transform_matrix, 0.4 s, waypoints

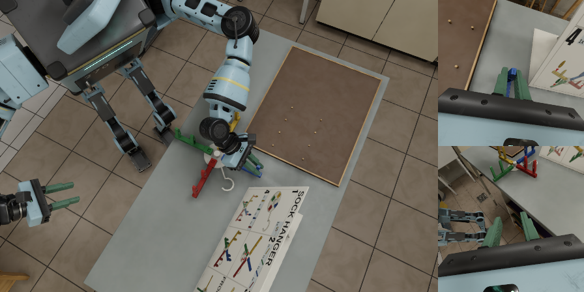R 458 -314 171, 11 81 -58, 99 -13 0, 37. L 703 171 54, 66 29 -69, 42 -91 2, 14. Base. Camera 919 -108 1058, -33 21 -92, 61 79 -4
right matrix: 0.077 0.991 0.111 0.458 0.574 -0.135 0.808 -0.314 0.815 0.002 -0.579 0.171; gripper: 0.037
left matrix: 0.621 0.415 0.665 0.703 0.300 -0.909 0.288 0.171 0.724 0.021 -0.689 0.054; gripper: 0.014
base: 0.000 0.000 0.000

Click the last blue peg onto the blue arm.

right matrix: 0.076 0.991 0.111 0.458 0.574 -0.135 0.807 -0.314 0.815 0.002 -0.579 0.171
left matrix: 0.623 0.416 0.663 0.702 0.302 -0.909 0.287 0.170 0.722 0.021 -0.692 0.059; gripper: 0.000
